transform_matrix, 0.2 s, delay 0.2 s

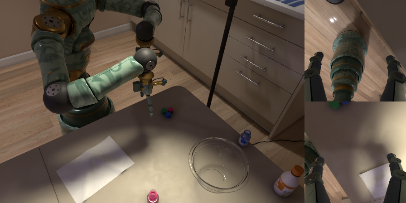R 404 -256 112, 0 -1 -100, 51 -86 1, 83, tips 0 -50 96, 0 49 97. L 354 -48 93, 0 0 -100, 0 -100 0, 83, tips 0 50 96, 0 -49 97. Camera 529 -779 641, -14 71 -69, 98 20 0
right matrix: 0.859 0.511 0.003 0.404 0.511 -0.859 -0.007 -0.256 -0.001 0.007 -1.000 0.112; gripper: 0.083; thumb: 0.000 -0.050 0.096; index: 0.000 0.049 0.097
left matrix: 1.000 0.000 -0.002 0.354 0.000 -1.000 0.002 -0.048 -0.002 -0.002 -1.000 0.093; gripper: 0.083; thumb: 0.000 0.050 0.096; index: 0.000 -0.049 0.097

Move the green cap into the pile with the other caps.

done
